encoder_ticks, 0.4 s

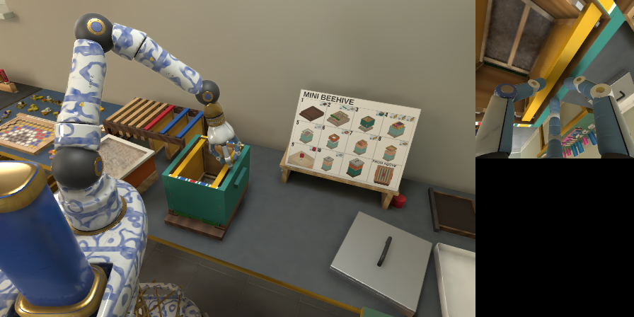R joints 1 40 -63 117 37 38 28, 291 -369 232, -9 -25 -96, -35 -90 26, 33, tips 0 -24 146, 21 12 146, -21 12 147. Torso joints 583. Base. Camera -522 -382 884, 78 -2 -62, -2 -100 0
2056,2499,1329,3384,2471,2486,2365,33,0,-24,146,21,12,146,-21,12,147,583,0,0,2048

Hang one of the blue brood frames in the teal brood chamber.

1989,2468,1260,3345,2414,2575,2423,35,0,-26,146,21,12,146,-22,13,147,583,0,0,2048
